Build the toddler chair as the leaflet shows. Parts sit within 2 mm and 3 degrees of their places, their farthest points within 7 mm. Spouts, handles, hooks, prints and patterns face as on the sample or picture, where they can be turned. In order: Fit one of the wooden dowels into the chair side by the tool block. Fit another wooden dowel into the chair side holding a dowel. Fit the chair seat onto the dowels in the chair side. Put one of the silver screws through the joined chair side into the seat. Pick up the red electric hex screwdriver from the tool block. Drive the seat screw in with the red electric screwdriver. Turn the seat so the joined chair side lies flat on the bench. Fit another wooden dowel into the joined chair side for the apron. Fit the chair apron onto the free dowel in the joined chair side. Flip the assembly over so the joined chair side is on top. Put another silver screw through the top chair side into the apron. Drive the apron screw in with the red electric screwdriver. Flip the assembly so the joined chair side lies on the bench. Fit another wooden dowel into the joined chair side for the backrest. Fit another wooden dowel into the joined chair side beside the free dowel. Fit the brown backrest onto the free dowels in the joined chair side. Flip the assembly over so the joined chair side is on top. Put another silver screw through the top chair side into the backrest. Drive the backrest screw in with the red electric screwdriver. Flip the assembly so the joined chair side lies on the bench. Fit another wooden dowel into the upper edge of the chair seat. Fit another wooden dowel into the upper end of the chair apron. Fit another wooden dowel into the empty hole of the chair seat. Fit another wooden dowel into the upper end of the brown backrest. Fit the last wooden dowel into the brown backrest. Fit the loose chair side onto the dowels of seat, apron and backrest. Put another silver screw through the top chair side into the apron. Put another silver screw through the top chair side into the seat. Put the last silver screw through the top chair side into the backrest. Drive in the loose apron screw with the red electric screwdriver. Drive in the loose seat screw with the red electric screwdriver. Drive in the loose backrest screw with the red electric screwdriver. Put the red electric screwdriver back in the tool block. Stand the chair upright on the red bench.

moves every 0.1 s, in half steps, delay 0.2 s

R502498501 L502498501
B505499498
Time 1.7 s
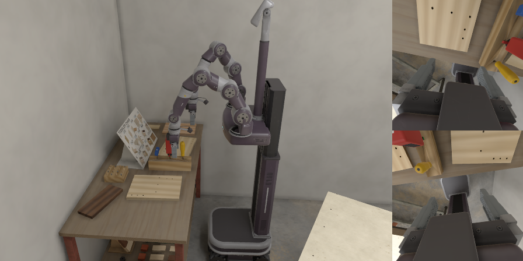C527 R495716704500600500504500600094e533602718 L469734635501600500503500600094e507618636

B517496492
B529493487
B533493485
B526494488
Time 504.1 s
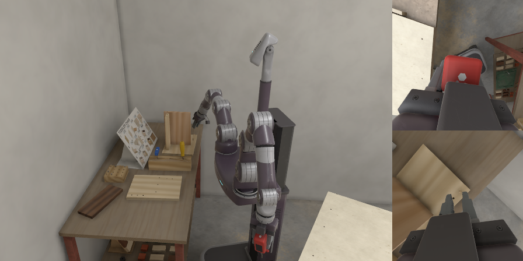C527 R498759776467589531567499574022e528671703 L565740470500600499413500549046e561629514

R522420438498496496500
R512440424496492495500
R500462409496490492500
R492482396495486489500
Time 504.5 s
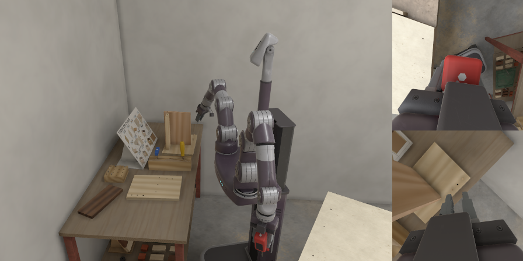C527 R504741763468590530566498575022e532652691 L565738470500600499413500549046e561628515

R488494389493484488500
R484500384493482488500
R482502382493482488500
R484502384492482490500
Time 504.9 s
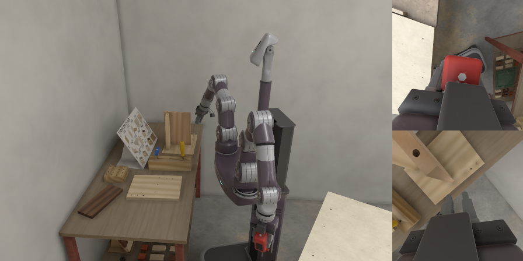C527 R502737740471593525558496582022e532641677 L565738470500600499413500549046e561628515

R484500384492482490500
R482502382493484488500
R482502382493484488500
R484500384493482488500
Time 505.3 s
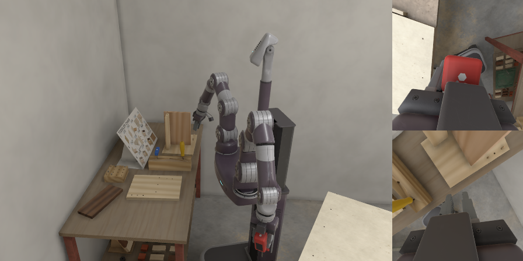C527 R499737718475595519548495588022e531634662 L565738470500600499413500549046e561628515

R484500384493482488500
R483502385492482490500
R484502384492482490500
R484500384493482488500
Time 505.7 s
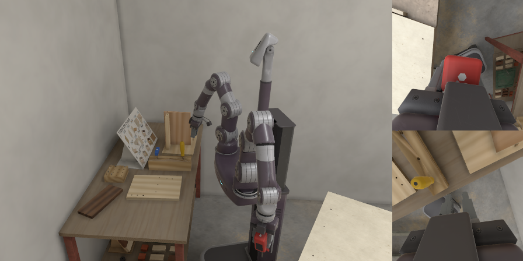C527 R495738689483598512535494594022e532629649 L565738470500600500413500549046e561628515

R484500384493482488500
R484500384492484490500
R484500384492484490500
R483500385492482490500
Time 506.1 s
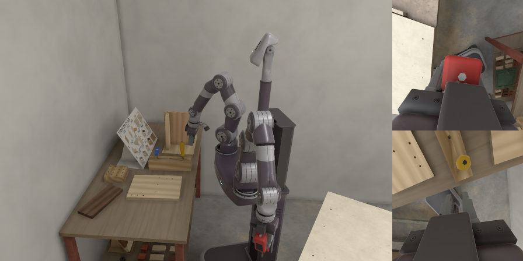C527 R492738664490599507522495597022e534627639 L565739470500600500413500549046e561628515

R483500392492482490500
R478500406491484492500
R469500441493488493500
R459500482494492494500
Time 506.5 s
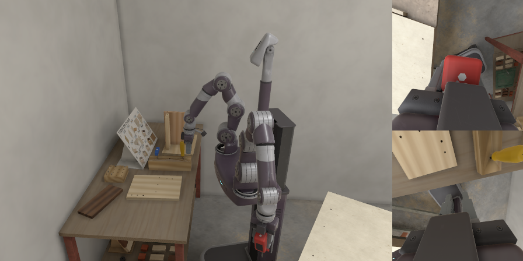C527 R488738641497600504510497599022e534626635 L565739470500600500413500549046e561628515

R454500522495494497500
R455500547
R466500544
R479500532
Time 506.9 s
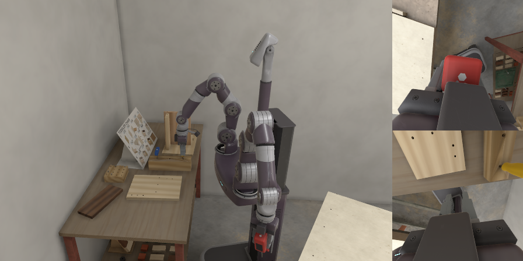C527 R480738639501600500504500600022e525628635 L564739470500600500413500549046e561628515

R489500517
hold
hold
hold
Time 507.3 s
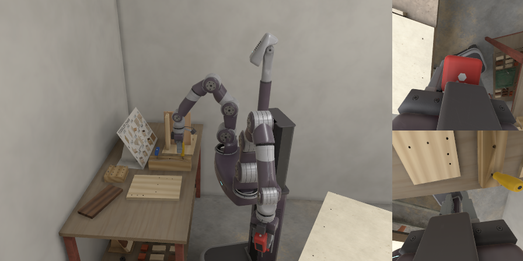C527 R476738645500600500504500600022e520629637 L564739470500600500413500549046e561628515

hold
hold
R502500504
hold
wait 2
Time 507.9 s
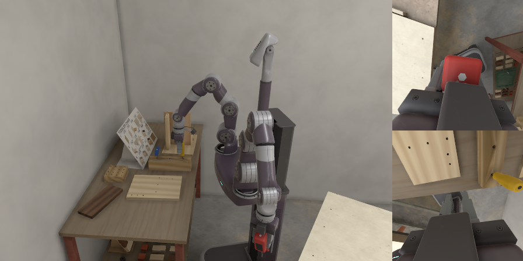C527 R476738645500600500504500600022e521629637 L564739470500600500413500549046e561628515

B499500504
B496500517
B492499534
B489498549
